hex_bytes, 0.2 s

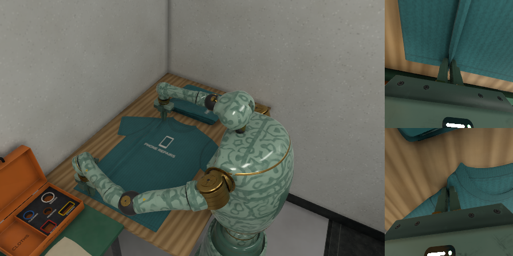R -102 1188 1425, -1 100 0, 88 1 -47, 6. L -395 1188 863, -1 100 1, 89 1 -45, 7. Base. Camera 1203, 4 66 75, 100 -6 0

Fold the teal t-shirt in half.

800800800800800800EE8800800800800800800EE3800800800
